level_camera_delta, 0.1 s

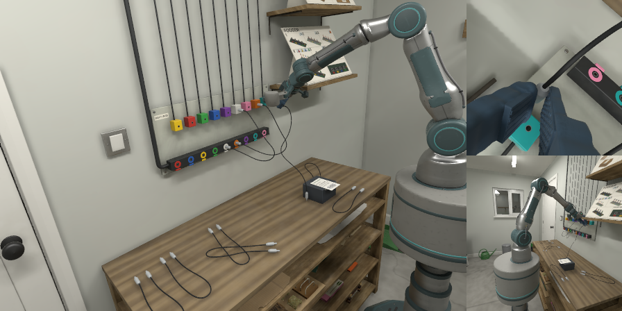R 200 276 1381, -30 66 69, -59 44 -68, 9. Base. Camera 716, -3 35 94, 100 9 0

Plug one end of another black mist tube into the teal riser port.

R500503512504501496491 B500500500
